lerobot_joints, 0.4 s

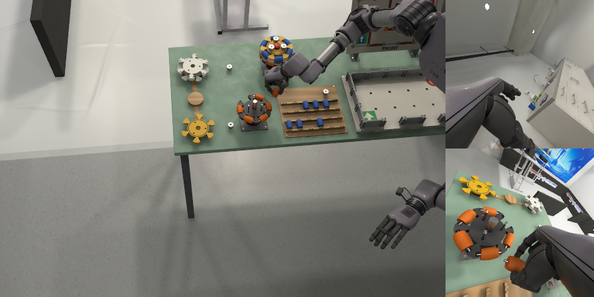R joints -25 44 105 14 -74 84, 302 -535 933, -11 17 -98, 37 -91 -20, 12, tips 14 27 124, 22 63 125, 5 45 63, -12 42 56, -28 39 52. L joints -18 8 125 158 25 -167, 484 216 1096, 72 25 -65, -69 13 -71, 96, tips 15 12 123, 26 -105 124, 5 -106 125, -16 -106 122, -40 -102 103. Torso joints 632. Base. Camera 1224 351 2556, -30 -41 -86, -82 57 1
{"right_j1.pos": -25.0, "right_j2.pos": 43.5, "right_j3.pos": 104.8, "right_j4.pos": 13.6, "right_j5.pos": -74.2, "right_j6.pos": 84.5, "right_grip.pos": 12, "right_thumb_x.pos": 14.1, "right_thumb_y.pos": 27.3, "right_thumb_z.pos": 123.7, "right_index_x.pos": 21.9, "right_index_y.pos": 63.4, "right_index_z.pos": 125.1, "right_middle_x.pos": 5.0, "right_middle_y.pos": 44.7, "right_middle_z.pos": 63.1, "right_ring_x.pos": -11.7, "right_ring_y.pos": 42.0, "right_ring_z.pos": 56.0, "right_little_x.pos": -27.6, "right_little_y.pos": 39.4, "right_little_z.pos": 51.6, "left_j1.pos": -18.1, "left_j2.pos": 8.0, "left_j3.pos": 125.2, "left_j4.pos": 158.3, "left_j5.pos": 24.9, "left_j6.pos": -167.1, "left_grip.pos": 100, "left_thumb_x.pos": 15.0, "left_thumb_y.pos": 12.0, "left_thumb_z.pos": 123.1, "left_index_x.pos": 25.9, "left_index_y.pos": -105.4, "left_index_z.pos": 124.4, "left_middle_x.pos": 5.0, "left_middle_y.pos": -106.2, "left_middle_z.pos": 125.3, "left_ring_x.pos": -16.1, "left_ring_y.pos": -106.3, "left_ring_z.pos": 121.7, "left_little_x.pos": -39.7, "left_little_y.pos": -102.0, "left_little_z.pos": 103.2, "t1.pos": 631.8, "forward.pos": 0.0, "left.pos": 0.0, "turn_left.pos": 0.0}

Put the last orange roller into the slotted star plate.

{"right_j1.pos": -7.3, "right_j2.pos": 44.0, "right_j3.pos": 92.9, "right_j4.pos": 24.4, "right_j5.pos": -86.8, "right_j6.pos": 86.6, "right_grip.pos": 0, "right_thumb_x.pos": 16.3, "right_thumb_y.pos": 39.0, "right_thumb_z.pos": 120.8, "right_index_x.pos": 21.0, "right_index_y.pos": 51.9, "right_index_z.pos": 121.3, "right_middle_x.pos": 5.0, "right_middle_y.pos": 44.8, "right_middle_z.pos": 63.1, "right_ring_x.pos": -11.5, "right_ring_y.pos": 41.3, "right_ring_z.pos": 56.6, "right_little_x.pos": -27.3, "right_little_y.pos": 39.4, "right_little_z.pos": 51.5, "left_j1.pos": -18.1, "left_j2.pos": 8.1, "left_j3.pos": 125.2, "left_j4.pos": 158.4, "left_j5.pos": 25.0, "left_j6.pos": -167.0, "left_grip.pos": 100, "left_thumb_x.pos": 15.0, "left_thumb_y.pos": 12.0, "left_thumb_z.pos": 123.1, "left_index_x.pos": 25.9, "left_index_y.pos": -105.4, "left_index_z.pos": 124.4, "left_middle_x.pos": 5.0, "left_middle_y.pos": -106.2, "left_middle_z.pos": 125.3, "left_ring_x.pos": -16.1, "left_ring_y.pos": -106.3, "left_ring_z.pos": 121.7, "left_little_x.pos": -39.7, "left_little_y.pos": -102.0, "left_little_z.pos": 103.2, "t1.pos": 631.9, "forward.pos": -0.1, "left.pos": 0.1, "turn_left.pos": 0.0}
